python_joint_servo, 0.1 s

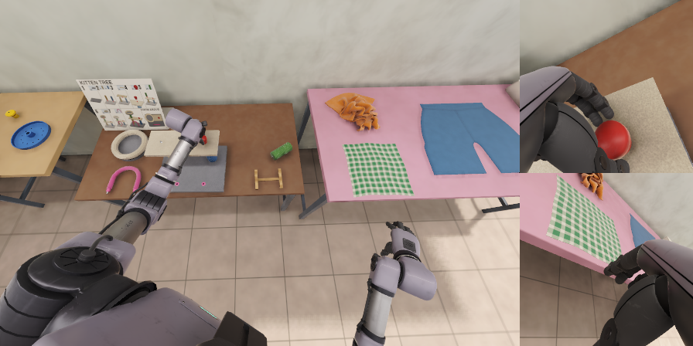R joints -8 20 112 5 -58 5, 470 -390 918, 16 -19 -97, 99 4 15, 96, tips 15 -12 123, 26 105 124, 5 106 125, -16 106 122, -40 102 103. L joints 15 30 83 16 -76 41, 519 516 911, -8 -18 -98, -73 -66 18, 49, tips 15 -15 124, 23 -79 125, 5 -79 126, -11 -40 66, -27 -38 59. Torso joints 540. Base. Head 28 67. Camera 212 28 1629, 35 19 -92, 47 -88 0
right.servo_j([-0.138, 0.349, 1.952, 0.088, -1.012, 0.088])
right.gripper.move(0.096)
right.move_thumb(0.015, -0.012, 0.123)
right.move_index(0.026, 0.105, 0.124)
right.move_middle(0.005, 0.106, 0.125)
right.move_ring(-0.016, 0.106, 0.122)
right.move_little(-0.040, 0.102, 0.103)
left.servo_j([0.268, 0.528, 1.442, 0.272, -1.324, 0.711])
left.gripper.move(0.049)
left.move_thumb(0.015, -0.015, 0.124)
left.move_index(0.023, -0.079, 0.125)
left.move_middle(0.005, -0.079, 0.126)
left.move_ring(-0.011, -0.040, 0.066)
left.move_little(-0.027, -0.038, 0.059)
torso.move(0.540)
base.move(0.000, 0.000, 0.000)
head.move(0.490, 1.162)

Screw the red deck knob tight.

right.servo_j([-0.137, 0.350, 1.952, 0.089, -1.012, 0.088])
left.servo_j([0.330, 0.431, 1.376, 0.018, -1.462, 1.133])
left.move_index(0.023, -0.079, 0.126)
left.move_ring(-0.011, -0.040, 0.065)
